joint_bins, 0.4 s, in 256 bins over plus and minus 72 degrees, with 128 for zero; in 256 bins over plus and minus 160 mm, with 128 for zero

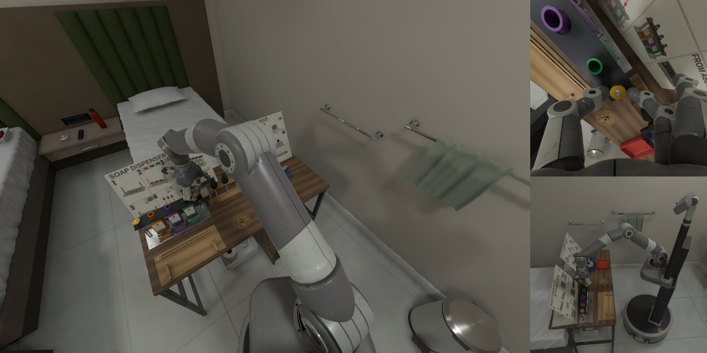R joints -31 46 14 75 -31 71 38, 568 425 144, 0 0 -100, 98 -19 0, 30, tips 0 -28 175, 30 97 175, 0 25 178, -30 96 177. Torso joints 760. Base. Camera 19 150 823, 67 -6 -74, -8 -100 0

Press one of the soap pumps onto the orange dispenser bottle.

132 121 129 132 132 128 128 53 128 129 129 128 145 118 128 129 129 128 147 115 128 128 128 128
